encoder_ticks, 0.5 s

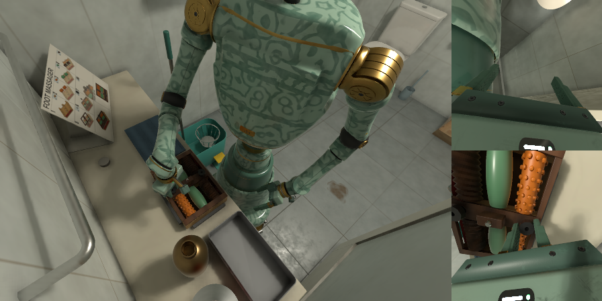R joints 25 15 -36 92 68 -126 165, 413 -146 834, 0 0 -100, 100 9 0, 29. L joints -21 19 -27 69 125 -25 -153, 175 135 635, 46 -61 -64, 89 29 36, 110. Torso joints 414. Base. Camera 618 162 1606, -50 -25 -83, -53 85 6
2328,2219,1638,3100,2827,619,3925,29,1804,2265,1743,2837,3470,1765,310,110,414,0,0,2048

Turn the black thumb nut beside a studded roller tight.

2328,2221,1637,3105,2824,622,3921,44,1804,2265,1743,2837,3470,1765,310,110,414,0,0,2048
